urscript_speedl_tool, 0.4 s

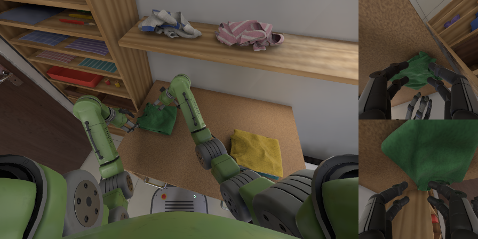R -110 596 498, -47 83 30, -55 -1 -84, 41, tips 18 -28 147, 18 28 147, -18 28 147, -18 -28 147. L -252 598 364, 29 90 31, -56 -10 82, 40, tips 18 28 147, 18 -28 147, -18 -28 147, -18 28 147. Base. Head 0 57. Camera 1503, 0 84 54, 100 0 0

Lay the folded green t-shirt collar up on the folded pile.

speedl(in_tool([-0.018, -0.004, 0.030, -0.08, 0.01, -0.08]), a=5) # right
rq_move(172) # right
set_thumb([0.000, 0.000, 0.000]) # right
set_index([0.000, 0.000, 0.000]) # right
set_middle([0.000, 0.000, 0.000]) # right
set_ring([0.000, 0.000, 0.000]) # right
speedl(in_tool([-0.016, -0.006, 0.026, 0.04, 0.13, 0.44]), a=5) # left
rq_move(171) # left
set_thumb([0.000, 0.000, 0.000]) # left
set_index([0.000, 0.000, 0.000]) # left
set_middle([0.000, 0.000, 0.000]) # left
set_ring([0.000, 0.000, 0.000]) # left
set_base([0.000, 0.000, 0.000])
set_head([0.00, 0.00])
